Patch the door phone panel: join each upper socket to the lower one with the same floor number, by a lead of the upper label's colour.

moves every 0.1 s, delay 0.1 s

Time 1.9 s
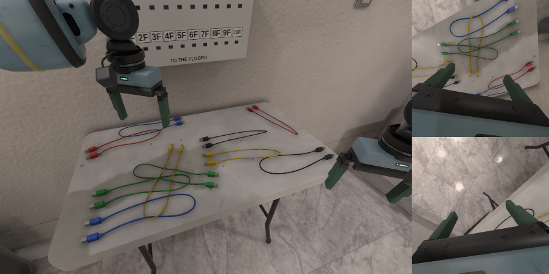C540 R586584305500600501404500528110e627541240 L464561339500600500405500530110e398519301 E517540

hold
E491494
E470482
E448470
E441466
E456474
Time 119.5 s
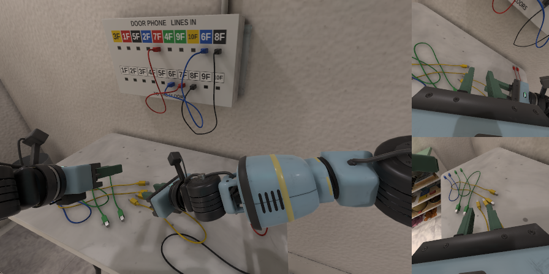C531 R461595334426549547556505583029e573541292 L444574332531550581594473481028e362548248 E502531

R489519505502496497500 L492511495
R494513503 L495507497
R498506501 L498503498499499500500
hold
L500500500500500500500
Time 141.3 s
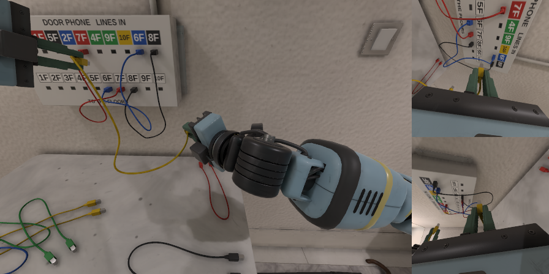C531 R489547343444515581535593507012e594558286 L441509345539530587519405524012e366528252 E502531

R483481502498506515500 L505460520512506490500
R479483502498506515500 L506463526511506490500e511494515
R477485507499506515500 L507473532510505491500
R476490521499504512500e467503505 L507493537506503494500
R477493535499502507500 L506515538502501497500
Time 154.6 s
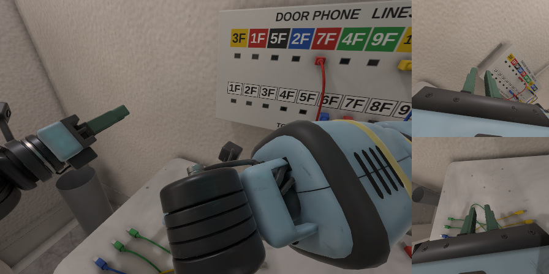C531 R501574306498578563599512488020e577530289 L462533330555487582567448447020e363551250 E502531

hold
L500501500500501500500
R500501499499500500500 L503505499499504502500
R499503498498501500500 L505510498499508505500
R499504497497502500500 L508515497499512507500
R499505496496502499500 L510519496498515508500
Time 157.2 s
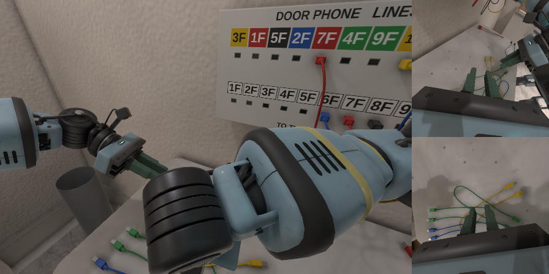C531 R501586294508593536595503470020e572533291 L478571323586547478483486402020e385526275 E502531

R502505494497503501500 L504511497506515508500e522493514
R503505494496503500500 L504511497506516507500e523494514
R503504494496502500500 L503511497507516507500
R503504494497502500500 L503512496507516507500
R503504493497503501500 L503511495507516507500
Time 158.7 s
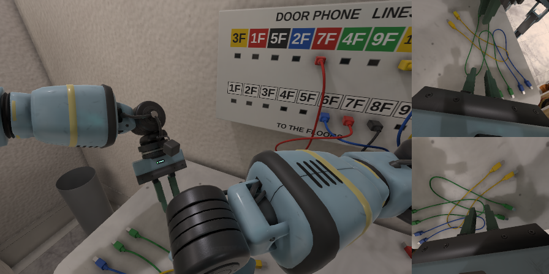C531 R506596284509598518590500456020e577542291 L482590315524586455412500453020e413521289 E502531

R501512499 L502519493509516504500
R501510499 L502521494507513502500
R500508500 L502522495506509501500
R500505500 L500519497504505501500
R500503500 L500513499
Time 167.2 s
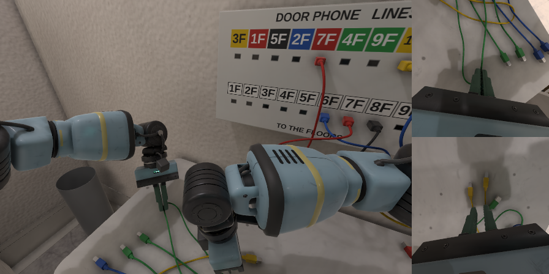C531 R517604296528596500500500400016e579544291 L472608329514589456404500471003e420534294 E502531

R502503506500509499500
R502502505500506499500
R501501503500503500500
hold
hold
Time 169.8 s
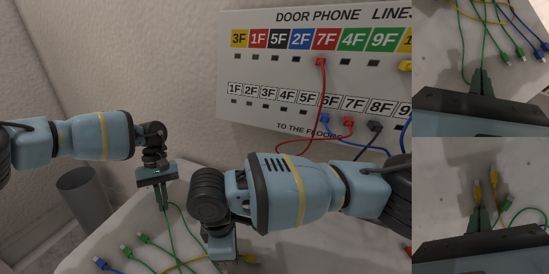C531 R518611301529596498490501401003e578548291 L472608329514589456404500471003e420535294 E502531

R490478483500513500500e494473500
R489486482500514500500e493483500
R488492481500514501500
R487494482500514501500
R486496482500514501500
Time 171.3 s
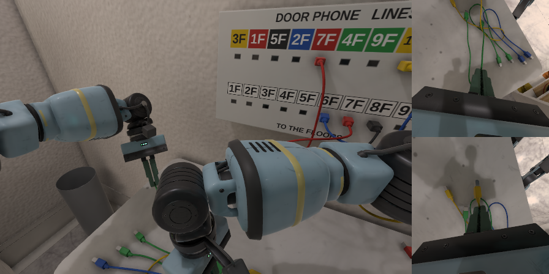C531 R505599282521597486442500418003e570539292 L467590335524584452409503460003e418531293 E502531

L495458502496493492500
L496458499496492490500
L497459496496492489500
L499460493496493488500
L500462492497493488500
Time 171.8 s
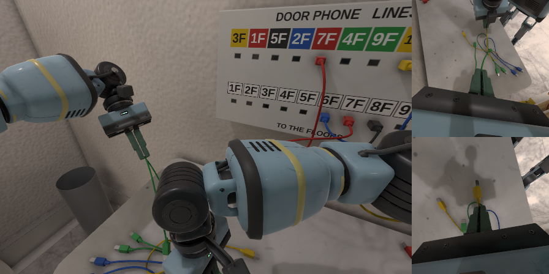C531 R505599282521597486442500418003e570539292 L464565335546574451418514445003e412524290 E502531

L501464491498492488500e477488487
L501465489498492488500
L502465488498492488500
L503467488498492488500
L503468487499492488500
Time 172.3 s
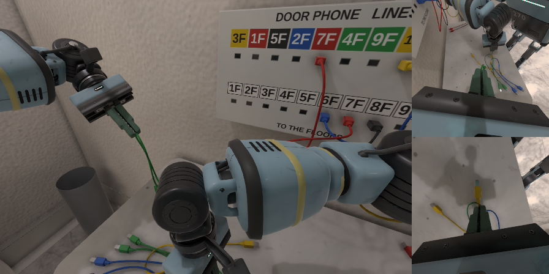C531 R505599282521597486443500418003e570539292 L464545330568559456432529433003e399520282 E502531

L503468486500492489500
L503469486500492488500e476497480
L503470486500492488500
L504471486500492489500e477507482
L504471486501492489500
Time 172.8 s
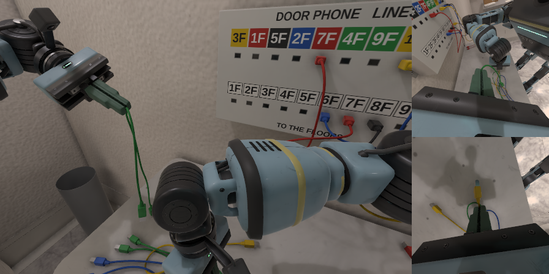C531 R505599282521597485443500418003e570539292 L466528323585542468451541423003e385518272 E502531

L503477488501493490500
L502482490501494492500
L502487493501496495500e491507493
L501492496500498497500e495508498
L500497499
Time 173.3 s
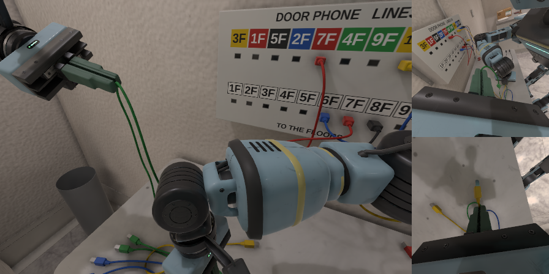C531 R505599282521597486443500418003e570539292 L468516317594529480467549419003e377522265 E502531

hold
hold
hold
hold
hold
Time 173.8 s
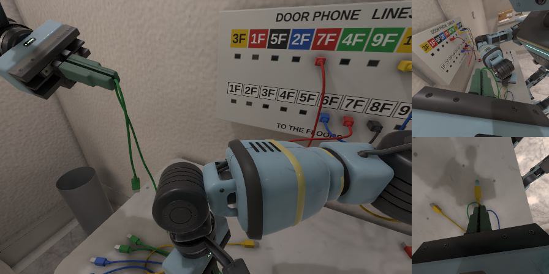C531 R505599282521597486443500418003e570539292 L468516316594528480468549419003e376523265 E502531

hold
hold
hold
hold
hold
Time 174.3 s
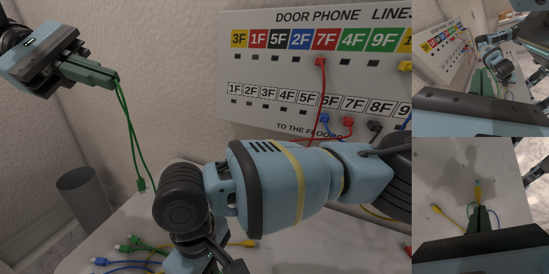C531 R505599282521597486443500418003e570539292 L468516316594528480468549419003e376523265 E502531

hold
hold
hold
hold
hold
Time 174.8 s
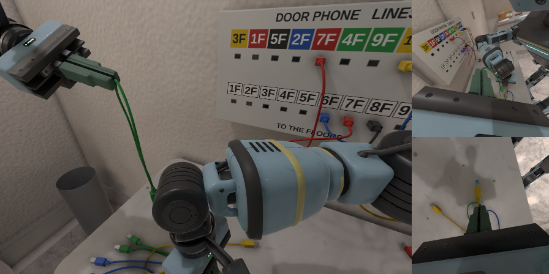C531 R505599282521597486443500418003e570539292 L468516316594528480468549419003e376523265 E502531

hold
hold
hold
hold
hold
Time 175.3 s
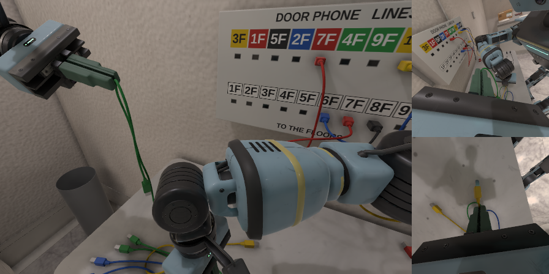C531 R505599282521597486443500418003e570539292 L468516316594528480468549419003e376523265 E502531

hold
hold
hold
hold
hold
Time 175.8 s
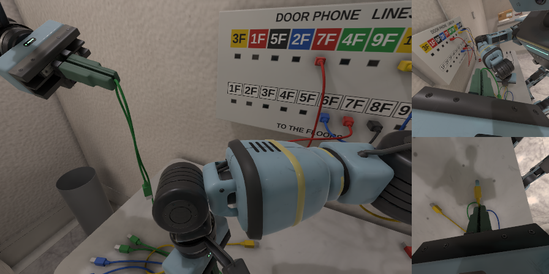C531 R505599282521597486443500418003e570539292 L468516316594528480468549419003e376523265 E502531

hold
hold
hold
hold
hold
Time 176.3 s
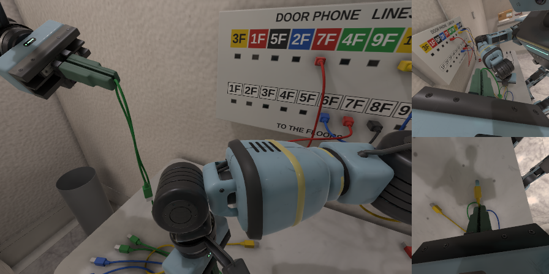C531 R505599282521597486443500418003e570539292 L468516316594528480468549419003e376523265 E502531

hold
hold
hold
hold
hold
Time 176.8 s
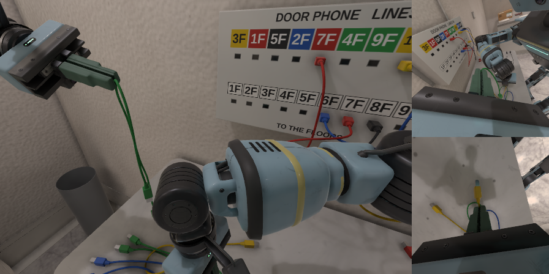C531 R505599282521597486443500418003e570539292 L468516316594528480468549419003e376523265 E502531

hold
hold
B500500499
R500500501 L500500500500499500500 B499501498
R500500501500499500500 B499502497
L499500499 B499503497
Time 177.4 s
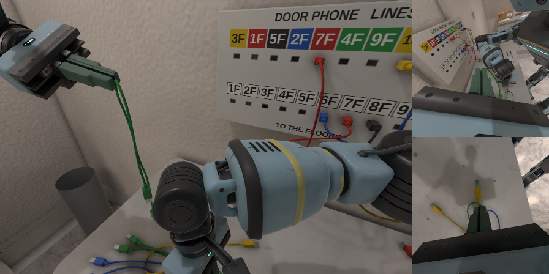C531 R505599282521597485443500418003e570539292 L468516316594528481469549419003e376523265 E502531

R500500501500499500500 L499500500500499500500 B499504496
R501500502500499500500 L499500500 B499504494
R501500501500499500500 L499500499500498500500 B499505493
R501500501500498500500 L499500500 B499505492
R500500502 L498500499500498500500 B499506492
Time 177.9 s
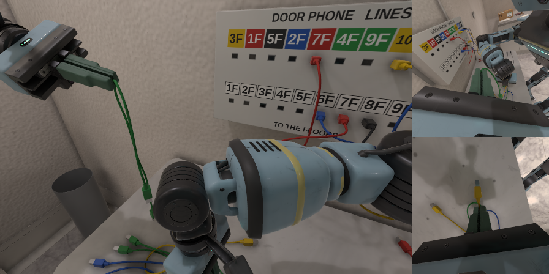C531 R505599283521597486445500417003e570539292 L468516316595528483471549418003e375524263 E502531

R500500503500498500500 L498500499500498500500 B498507491
R501500502500498500500 L498500499500498500500 B498508490
R501500502500498500500 L498500500500498500500 B498508488
R501500503500498500500 L498500500500498500500 B498509488
R501500503500497500500 L499500499500497500500 B497509487
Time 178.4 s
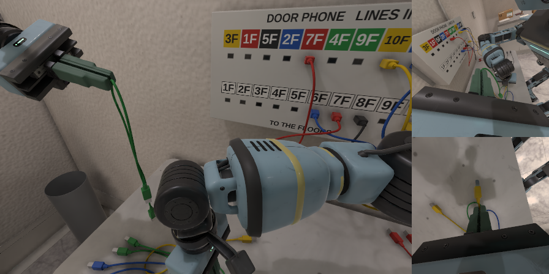C531 R506599284522597487448500415003e570540292 L467516316595528486474549417003e374524261 E502531

R501500502500497500500 L498500498500497500500 B497510486
R501500502500497500500 L497500498500497500500 B497511485
R501500504500497500500 L497500499500497500500 B497511485
R501500504500497500500 L497500500500497499500 B497512484
R501500503500497500500 L498500499500497500500 B497512483
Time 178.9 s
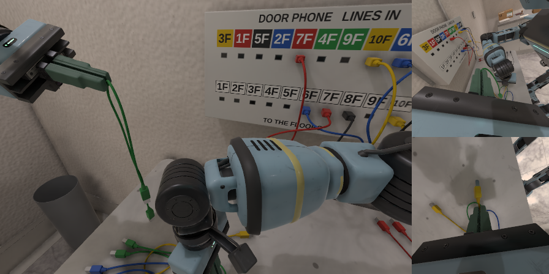C531 R506599286523597488453500412003e571540292 L465516315596528492479549416003e372524258 E502531

R501500504500496500500 L498500498500496500500 B497513483
R501500504500496500500 L498499499500496500500 B497513482
R501500504500496500500 L497500499500497500500 B497514481
R501500504500496500500 L497500499500496500500 B497514481
R500500504500496500500 L497500498500496500500 B496514481
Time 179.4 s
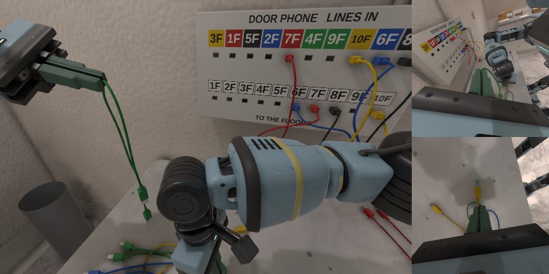C531 R507599288523597490459500409003e571540292 L464516315596528498484549414003e369525255 E502531

R500500504500496500500 L497500497500496500500 B496515480
R501500504500496500500e498497500 L497500498500496500500 B496515479
R501500505500496500500e498497500 L497500499500496500500 B496515479
R501500505500496500500e498498500 L497500498500496500500 B496516479
R501499505500496500500 L498499497500495500500 B496516478
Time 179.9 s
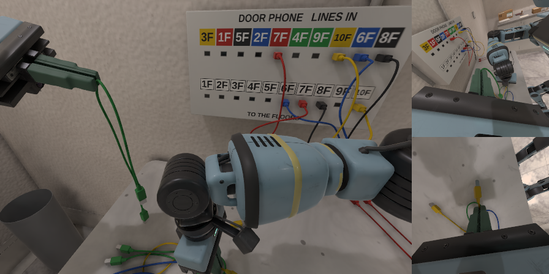C531 R507599290524597491467500406003e571538292 L463515313596528506491549413003e367526251 E502531

R500500505500496500500 L496500498500495499500 B496516478
R501500505500495500500 L497500498500496500500 B496517477
R501500505500495500500 L497500498500496500500 B496517477
R500500505500496500500 L497500497500495500500 B496517477
R500500505500496500500 L498500498500495500500e496499491 B496517477
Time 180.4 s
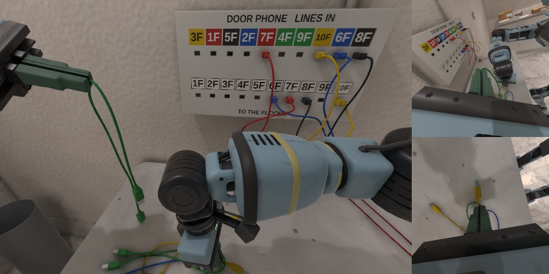C531 R508599293525597493475500403003e571538292 L461515312595527514499549413003e365527246 E502531

R500500505501495500500 L497500497500496500500e496498490 B496517477
R500500505501495500500 L497500498500496500500 B496516477
R500500505500495500500 L498500497500495500500 B496517477
R500500505500495500500 L498500497500495500500 B496517477
R499500505500496500500 L497500497500496500500 B496517478
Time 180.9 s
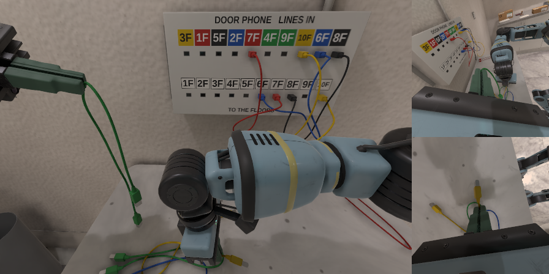C531 R507599296525597496484500401003e570538292 L460515311593528523506550413003e362527242 E502531

R499500505500496500500 L497500498500496500500 B496517477
R500500505500495500500 L497500497500495500500 B496516477
R500500505500495500500 L497500497500495500500 B496516477
R500500505500496500500 L498500497500496500500 B496516478
R499500505500496500500 L498500498500496500500 B496516478
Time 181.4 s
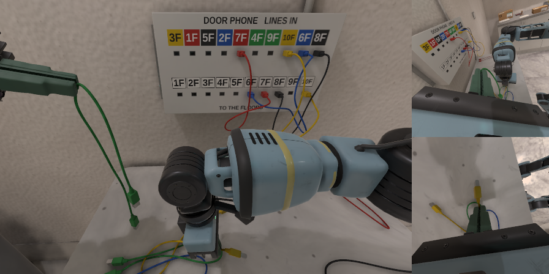C531 R507599299525597498492500400003e570538292 L458516309591528531514550414003e361528238 E502531

R499500504500496499500 L498500497500496500500 B496516479
R499500504500496500500 L498500497500496500500 B496516479
R499500505500496500500 L498500497500496500500 B496516479
R499500505500496500500 L498500498500496499500 B496515480
R499500504500496500500 L498500498500496499500 B497514480
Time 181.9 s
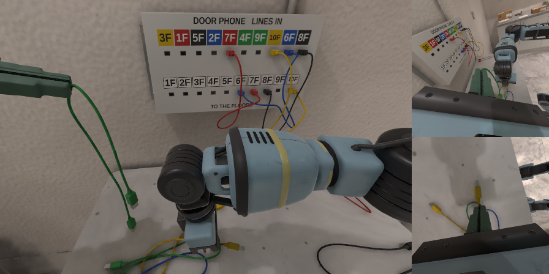C531 R507599301526597500500500400003e569538292 L457516308588528538521550416003e360530235 E502531

R499500504500496500500 L499500497500496500500 B497514481
R499500504500496500500 L499499497500496500500 B497514482
R499500504500496500500 L498499497500496500500 B497513482
R499500504500496500500 L498500498500497500500 B497512482
R500500504500497500500 L500500498500497500500 B496512483
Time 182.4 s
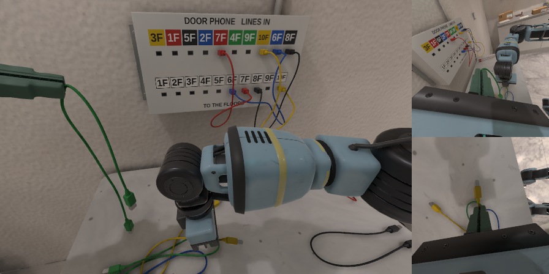C531 R506599303526597502507500400003e568539292 L456515306585527544527550417003e359532233 E502531

R499500503500497500500 L500500498500497500500 B497512484
R498500502500497500500 L498500497500497500500 B497512485
R499500503500497500500 L498500498500497500500 B497511486
R500500503500497500500 L499500498500497500500 B497510486
R499499503 L500500498500497500500 B498509487
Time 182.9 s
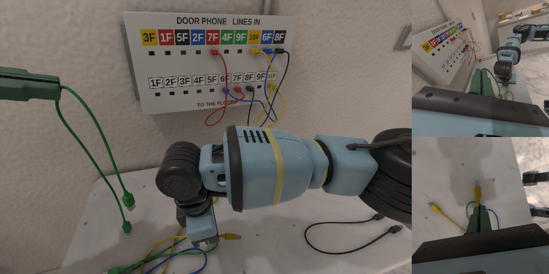C531 R506599305526597503513500401003e568539292 L456515305583527549532550419003e358533231 E502531

R499500503500498500500 L500500498500498500500 B498509488
R499500503500497500500 L499500499500498500500 B498508489
R499500502 L499500499500498500500 B498507489
R499500501500498500500 L500500498500498500500 B498507490
R500500502 L500500499500498500500 B498506492
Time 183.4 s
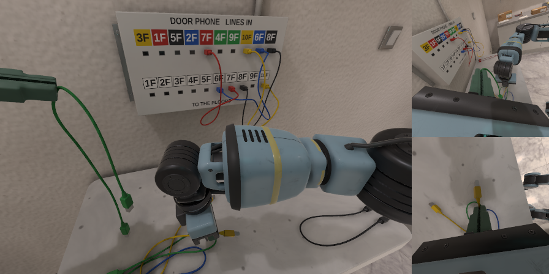C531 R505599306525597504517500401003e567539292 L455515304580527553535550421003e357534230 E502531

R499500502500499500500 L499500499 B499506493
R500500501500499500500 L500500499500499500500 B499505493
R500500501500498500500 L500500499 B499504494
L500500499500499500500 B499503495
R500500500 L500500499 B499503496
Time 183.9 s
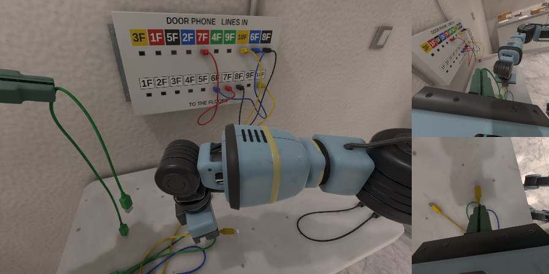C531 R505599307525597505520500402003e567539292 L455515304579527555537550421003e357534230 E502531

R499500501 L500500500500499500500
B500501499
R500500500
L500500500
hold
